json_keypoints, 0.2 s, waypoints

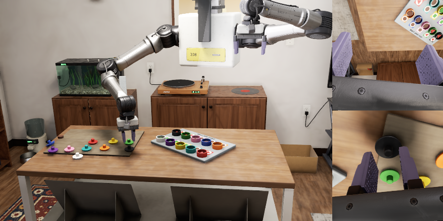R 491 -268 79, 0 0 -100, 59 -81 0, 33. L 448 280 502, 0 0 -100, 0 -100 0, 94. Base. Camera 1875 496 705, -88 -36 -30, -37 93 -3
{"right": {"points": [491.5, -268.7, 199.5, 475.3, -247.0, 79.6, 507.0, -290.0, 79.4]}, "left": {"points": [448.2, 280.3, 622.3, 448.4, 223.3, 502.4, 448.1, 337.3, 502.3]}, "base": [0.0, 0.0, 0.000]}

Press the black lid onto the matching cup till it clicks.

{"right": {"points": [491.3, -268.7, 198.4, 475.3, -247.1, 78.5, 506.9, -290.1, 78.4]}, "base": [0.0, -0.1, 0.000]}
